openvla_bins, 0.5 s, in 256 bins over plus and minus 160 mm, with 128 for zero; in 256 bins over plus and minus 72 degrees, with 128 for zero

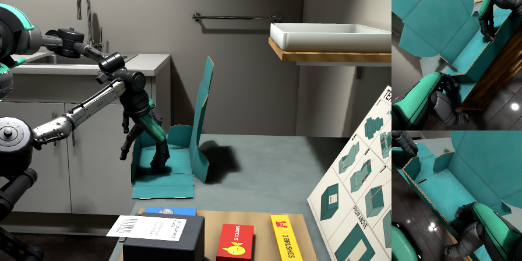R -145 75 1302, -37 89 25, 87 24 42, 70, tips 14 2 124, 21 88 126, 4 86 125, -12 88 121, -28 93 108. L -173 3 1530, -6 96 29, -95 -14 26, 70, tips 15 -4 125, 20 -89 126, 4 -89 125, -13 -90 121, -27 -91 109. Base. Camera 1245, 1 -97 -26

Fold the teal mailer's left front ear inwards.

131 119 127 129 129 125 211 128 128 128 129 127 128 128 131 128 128 126 128 128 128 128 128 128 128 128 128 128 186 128 128 128 129 127 128 128 128 128 128 128 128 128 128 128 128 128 128
